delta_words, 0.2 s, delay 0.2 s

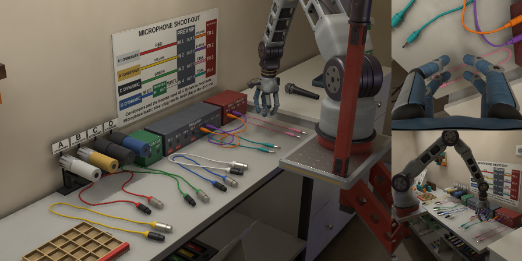R 278 767 1900, -2 100 3, -44 -3 90, 24, tips 18 -20 147, 18 20 146, -18 20 146, -18 -20 147. Base. Camera 866, 0 41 91, 100 0 0

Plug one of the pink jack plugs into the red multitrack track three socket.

R right 85 down 1 away 21 tipnear 2 cw 50 tipright 1 close 1t500500500i500501500m500500500r500500500
